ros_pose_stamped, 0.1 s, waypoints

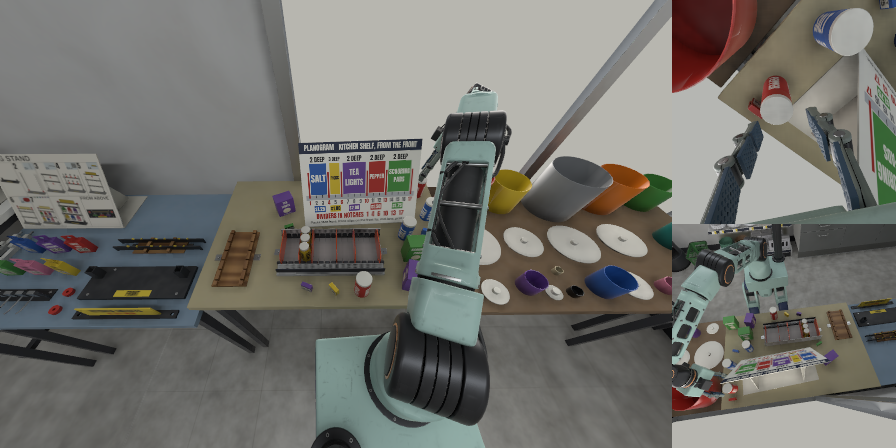R 669 -255 931, 13 20 -97, -84 55 0, 60. Base. Camera -5 130 1477, 62 -4 -78, -7 -100 0
pose: {position: {x: 0.6686, y: -0.2555, z: 0.9315}, orientation: {x: -0.474, y: 0.873, z: 0.056, w: 0.106}}
gripper: {position: 0.0600}
base: {forward: 0.0000, left: 0.0000, turn_left: 0.000}

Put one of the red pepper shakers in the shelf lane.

pose: {position: {x: 0.6694, y: -0.2575, z: 0.9295}, orientation: {x: -0.443, y: 0.889, z: 0.053, w: 0.108}}
gripper: {position: 0.0640}
base: {forward: -0.0002, left: 0.0000, turn_left: 0.000}
